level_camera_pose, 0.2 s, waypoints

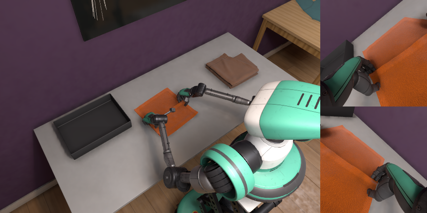R 143 1252 968, -3 100 -4, -69 1 72, 33, tips 15 23 124, 21 71 126, 4 71 125, -13 71 121, -27 73 109. L -47 1256 802, 4 100 1, 61 -2 -79, 33, tips 15 -22 124, 21 -71 125, 4 -71 125, -12 -71 121, -27 -72 110. Base. Camera 1279, 0 80 60, 100 0 0
R536813492497600496431501572033t500500500i500500500m500500500r500500500l500500500 L488814450504600501561498421033t500500500i500500500m500500500r500500500l500500500 B500500500

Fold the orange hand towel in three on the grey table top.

R535813493494600500431496572032t500501500i500499500 L488814451501600505561504421031t500497500r500504500l500504500
